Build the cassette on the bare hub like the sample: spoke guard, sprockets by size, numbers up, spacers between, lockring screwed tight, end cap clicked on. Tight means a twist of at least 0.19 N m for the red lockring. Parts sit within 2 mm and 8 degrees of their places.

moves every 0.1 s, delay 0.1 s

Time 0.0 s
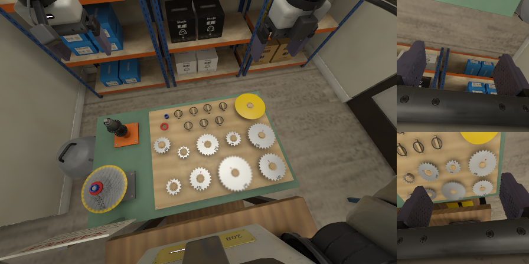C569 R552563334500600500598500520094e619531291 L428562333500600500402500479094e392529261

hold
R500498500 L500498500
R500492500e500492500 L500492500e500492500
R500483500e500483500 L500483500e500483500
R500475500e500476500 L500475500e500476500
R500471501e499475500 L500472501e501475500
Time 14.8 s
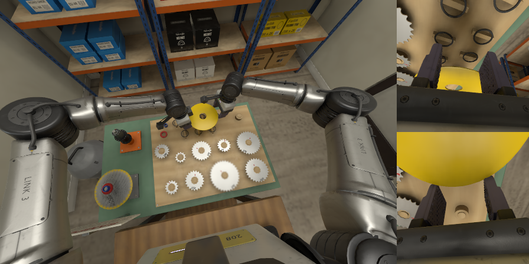C569 R525645336485599494464500593055e604583305 L484644321515599507464499593054e410569282

R443485483500506501500 L448485491500506499500
R443485483500506501500 L448484490500506499500
R443484483500506501500 L448484490500506499500
R443485484500506501500e453495510 L448485491500506499500e463491468
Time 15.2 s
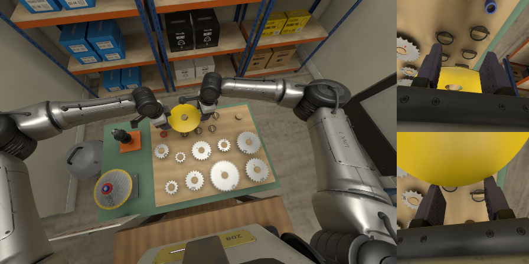C569 R504638329485599495471500596055e589582311 L462637318516599505471500596054e392563270

R443484483500506501500e452494508 L448485491500506500500e467490468
R443484483500507501500e451494505 L448485491500507500500e471492466
R444485483500507502500e450495503 L449486490500507499500e472495465
R443485483500506502500 L449485490500506499500e473495463
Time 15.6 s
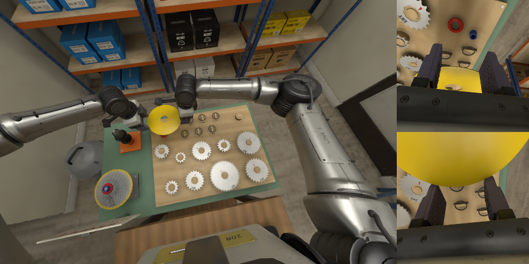C569 R482633322485599497478500598055e570581313 L440632314516599504479499598054e379560256

R443485484500506501500 L449486490500506499500e477496465
R443486484500506501500 L448487491500506499500
R442489483500507501500 L448491490499506500500
R443493483500507501500 L448494490500506500500
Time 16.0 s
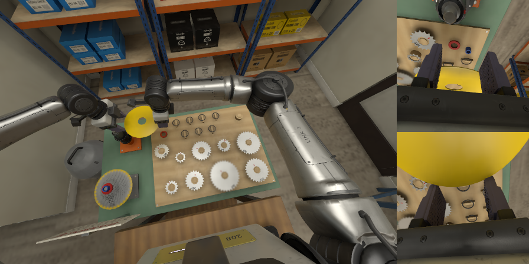C569 R460627315484599498485500599055e549578312 L417627310517599503486499599054e369559242

R444497483500506501500 L450498490500507499500
R446500485500506502500 L453501491500506499500e491501479
R456502488501505502500 L462503493500505500500
R468502491501504501500 L474503495500504500500
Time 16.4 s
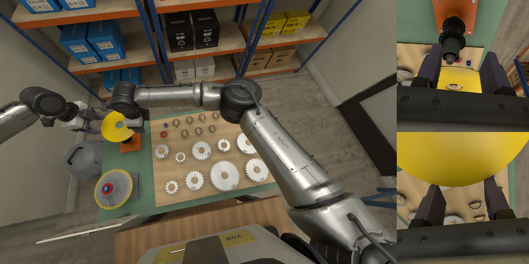C569 R439626308484599498493501600055e528578306 L396625307517599501493500600054e364560230

R482502495501503501500 L488503497
L498501498
R497499501
hold
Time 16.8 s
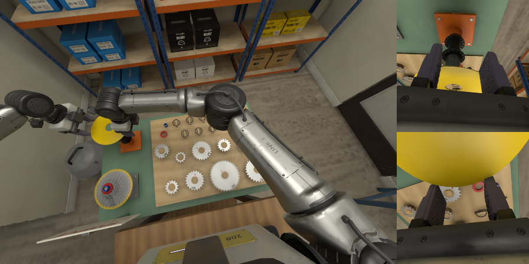C569 R431627306484599500496500600055e520579302 L388626305516599501496499600054e363560228

hold
R499504498 L505504497
R500509496 L506509495
R501513496e502505500 L507514494
